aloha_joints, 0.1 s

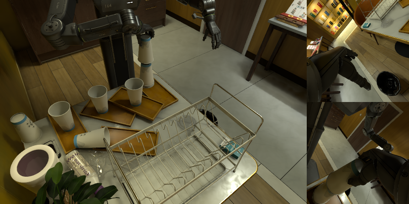R joints 65 28 -74 110 110 -67 -54, 331 48 1037, -14 19 -97, -58 78 24, 54, tips 13 5 105, 18 71 105, 3 72 105, -10 68 102, -23 68 92. L joints -33 53 31 124 53 -64 12, 384 420 959, 0 0 -100, -100 0 0, 81, tips 13 10 103, 18 -89 104, 3 -89 105, -11 -90 102, -24 -88 86. Torso joints 797. Base. Camera 1171 -278 1509, -64 29 -71, 41 91 0
[-0.574, 0.922, 0.538, 2.170, 0.920, -1.123, 0.216, 1.00, 0.013, 0.010, 0.103, 0.018, -0.089, 0.104, 0.003, -0.089, 0.105, -0.011, -0.090, 0.102, -0.024, -0.088, 0.086, 1.130, 0.491, -1.295, 1.927, 1.912, -1.175, -0.940, 0.67, 0.013, 0.005, 0.105, 0.018, 0.071, 0.105, 0.003, 0.072, 0.105, -0.010, 0.068, 0.102, -0.023, 0.068, 0.092, 0.797, 0.000, 0.000, 0.000]

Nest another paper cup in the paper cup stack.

[-0.573, 0.922, 0.538, 2.170, 0.920, -1.124, 0.217, 1.00, 0.013, 0.010, 0.103, 0.018, -0.089, 0.104, 0.003, -0.089, 0.105, -0.011, -0.090, 0.102, -0.024, -0.088, 0.086, 1.125, 0.491, -1.304, 1.926, 1.898, -1.173, -0.942, 0.64, 0.013, 0.006, 0.105, 0.018, 0.070, 0.105, 0.003, 0.070, 0.105, -0.010, 0.068, 0.102, -0.023, 0.068, 0.092, 0.797, 0.000, 0.000, 0.000]
